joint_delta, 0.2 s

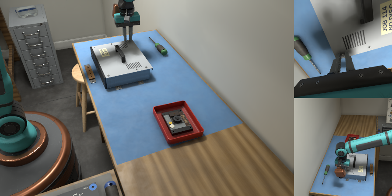R joints 2 3 103 0 73 -77, 679 -21 73, 0 0 -100, -97 25 0, 15. Camera 195 -957 633, 40 62 -67, 85 -52 3

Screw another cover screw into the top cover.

R501500500501499144500
